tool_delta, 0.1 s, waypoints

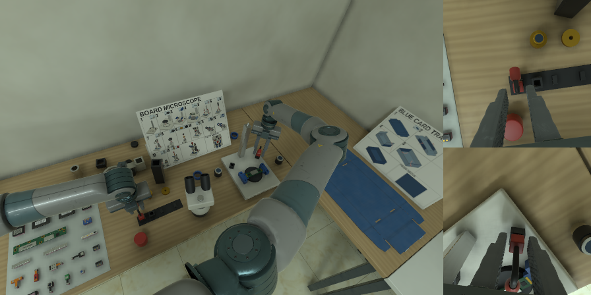R 255 848 680, -5 98 -17, 95 0 -31, 32. L -257 790 339, -8 99 15, 88 0 47, 28. Base. Camera 909, 6 77 64, 100 -8 0

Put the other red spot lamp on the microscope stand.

R500499500500501500500 L489501568499500503500 B500500500
